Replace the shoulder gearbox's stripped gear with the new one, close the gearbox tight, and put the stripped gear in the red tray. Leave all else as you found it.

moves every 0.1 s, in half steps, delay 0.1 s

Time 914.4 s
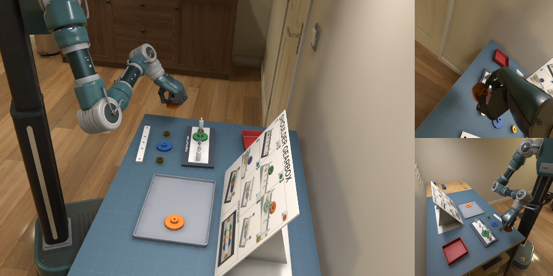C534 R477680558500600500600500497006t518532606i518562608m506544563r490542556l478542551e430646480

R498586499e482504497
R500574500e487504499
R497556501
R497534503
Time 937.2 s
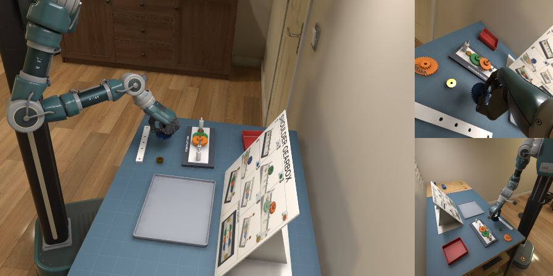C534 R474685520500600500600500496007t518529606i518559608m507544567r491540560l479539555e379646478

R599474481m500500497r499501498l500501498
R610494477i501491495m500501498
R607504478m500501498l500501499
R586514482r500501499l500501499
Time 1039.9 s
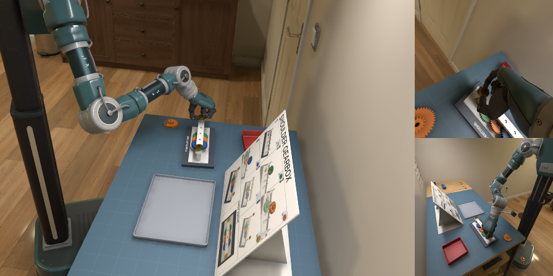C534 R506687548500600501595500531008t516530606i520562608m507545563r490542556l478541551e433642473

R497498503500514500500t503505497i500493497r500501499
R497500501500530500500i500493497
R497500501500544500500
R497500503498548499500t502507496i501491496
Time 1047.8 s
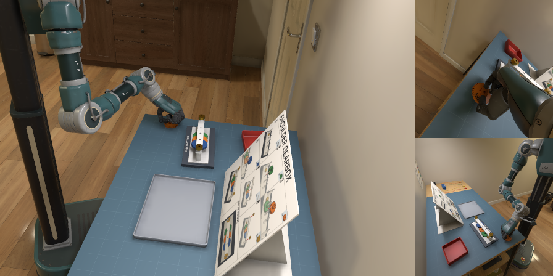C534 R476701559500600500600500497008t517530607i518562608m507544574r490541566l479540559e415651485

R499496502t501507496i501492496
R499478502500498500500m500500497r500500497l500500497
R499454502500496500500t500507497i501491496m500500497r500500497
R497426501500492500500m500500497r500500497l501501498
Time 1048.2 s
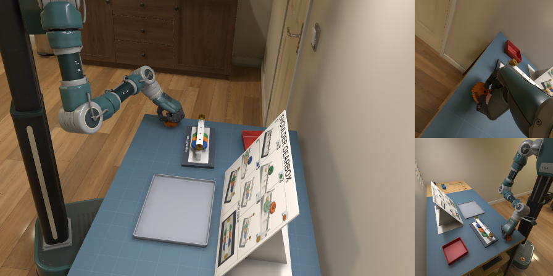C534 R476697559500600500600500498006t518532606i518561607m507544570r490540562l479540556e416651484

R500406500500488500500m500500497r500500497l501501498e528490486
R508396497499484497500t500507497i502491496m500500497r500500497l500501498e541486480
R525402491500480494500
R553430481501478487500m500500497r500501497l500500498
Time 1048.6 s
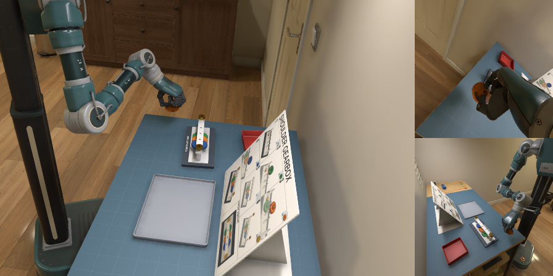C534 R477680559501600500600499507006t518532606i518561608m507544566r490540559l479541554e420649482

R582462470502478479500
R600482464504480476500m500501498l500501498
R602486463504478476500
R602488463505478478500m500501499r499501499
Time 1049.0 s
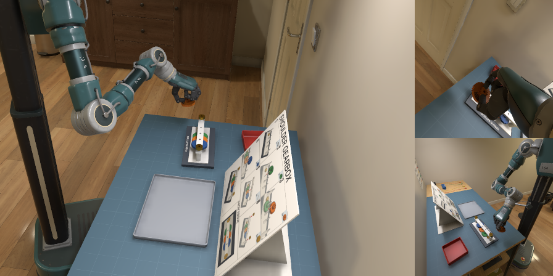C534 R495673553514599503597485521006t518532606i519561608m507544564r490541557l478541552e428643473

R603490461503476482500e544448447
R605496462500476489500e553444457
R607498463498474495500e562442467
R608502465497474503500e568440479
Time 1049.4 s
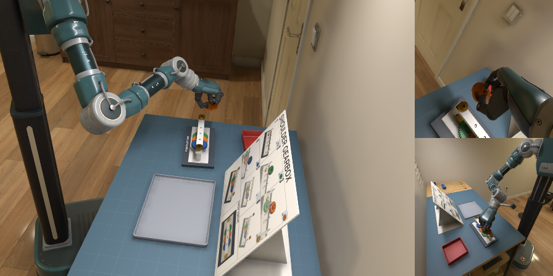C534 R516671545523597507590476537006t518532606i519561608m507545563r490542556l478542551e437634463

R609504463494472508500
R611508464492472514500
R611510462490470518500
R609512463489470521500
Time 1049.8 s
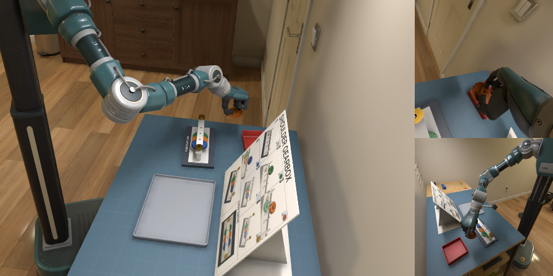C534 R538673538515599506582484555006t518532606i519561608m507545563r490542556l478542551e452622462

R604514466489472521500
R579534477493478517500
R551556487496484509500
R520566493496490505500
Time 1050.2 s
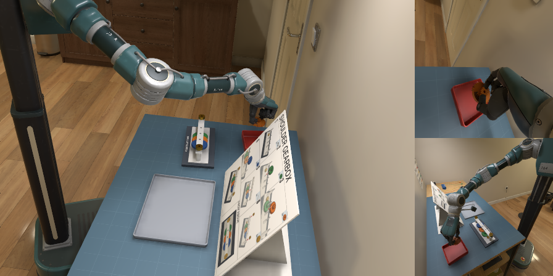C534 R557678532501600502573499569006t518532606i519561608m507545563r490542556l478542551e468614475

R503556497
R496534500
hold
hold
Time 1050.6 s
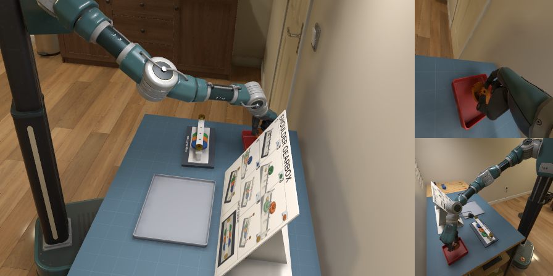C534 R559688531499600500571501571006t518532606i519561608m507545563r490542556l478542551e470616484

hold
hold
hold
R497496501
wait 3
R504514502501498498500
R508532501501496498500
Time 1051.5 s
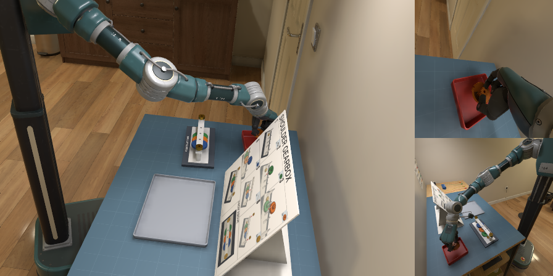C534 R559688531500600500571500571006t518532606i519561608m507545563r490542556l478542551e471617486

R506546502
R501548503
R497540501
R496526500
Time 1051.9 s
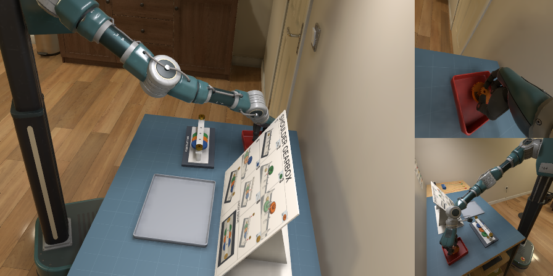C534 R561696531500600501569500572006t518532606i519561608m507545563r490542556l478542551e472618494

R496510500
hold
hold
Rt500505498i501493497r500501500
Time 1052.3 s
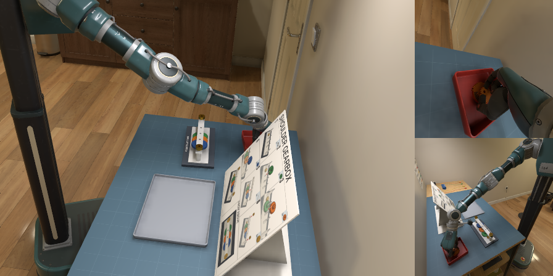C534 R561700531500600501569499572006t518532606i519561608m507545563r490542556l478542551e473618498

Rt500502499i500497499
Rt500499500i500501500r500499500
Rt500498500r500499500
Rt500498500i500502500
Rt500497500i500503500
Rt499494500i499507500m500499502r500500501l500499501
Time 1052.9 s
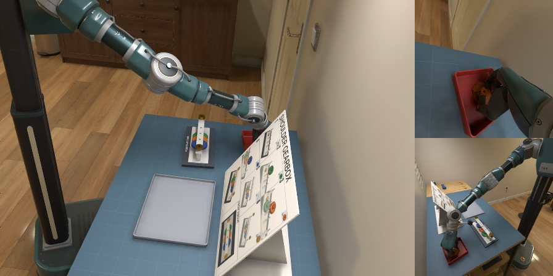C534 R561700531500600500569500572009t518530606i519563607m507545563r490542556l478542551e473618498

Rt498489500i498511500m500499505r500498503l500500503
Rt498490500i498511500m500498507r500499506l501498505
Rt499493500i498508500m500499507r500499504l500499503
R496494500t500499500i499505500m500500506l501498504
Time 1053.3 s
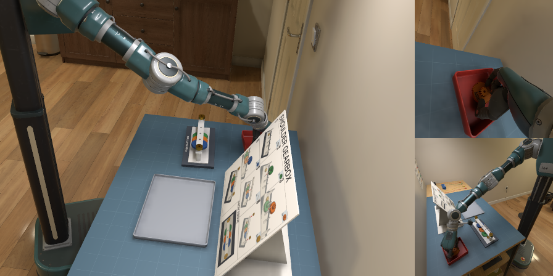C534 R561700531500600500569500572023t516520606i517573607m507544568r490540560l478541554e473618498

R496476500t500501500i500501500r500500505l501499504
R494452500t500504499i501495499m500500501r500500503l501499502
R484434497501500492500t500507499i501491499m500500497r500501499l500501498
R473428497502500486500t500502500i500497501m499500501r500500501l500500501
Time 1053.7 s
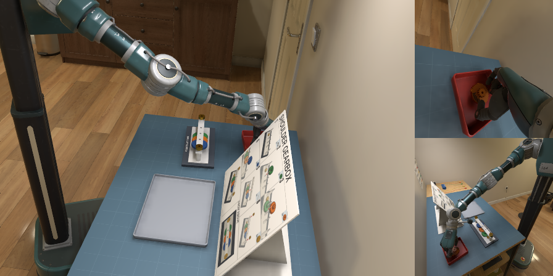C534 R561695531501600500569499572023t516520606i517573606m507543573r490540565l479539559e471618488

R465424496502500479500t500501500i500500501m499500501l500500501
R460414498504500476500t500498501i499502501m500500502l500500502e460480399
R455414498505500474500i500501500
R460426498506498476500
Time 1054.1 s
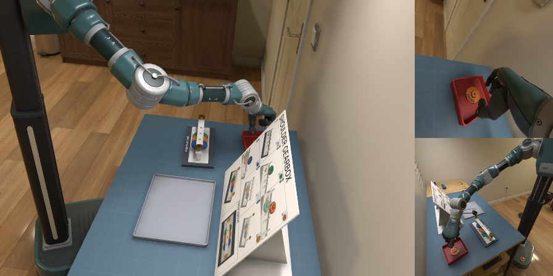C534 R556681530514599501569490572020t516522606i517572607m506543574r490540565l479539559e464617472

R471450501504498484500
R484476502
R494492504501500498500
hold
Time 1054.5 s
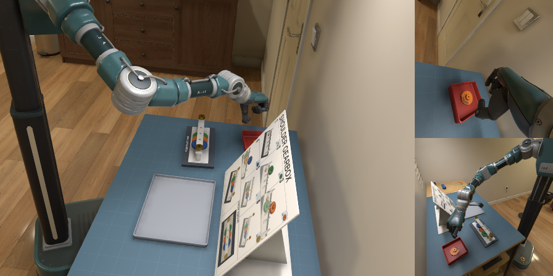C534 R551670530525597504566480572021t516521607i517572607m506543574r490540566l478539559e459614461

hold
hold
hold
hold
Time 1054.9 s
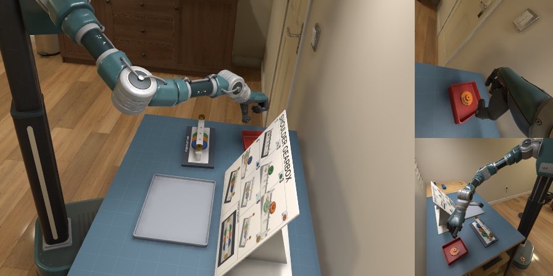C534 R551670530525597504566479572021t516521607i517572607m506543574r490540566l478539559e459614461

hold
hold
hold
hold
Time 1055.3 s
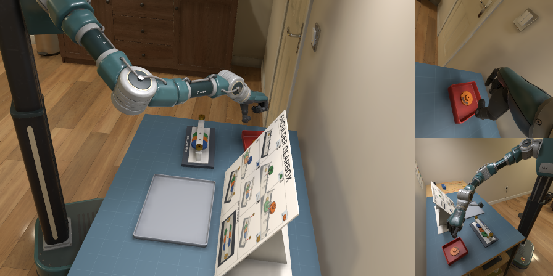C534 R551670530525597504566480572021t516521607i517572607m506543574r490540566l478539559e459614461

done
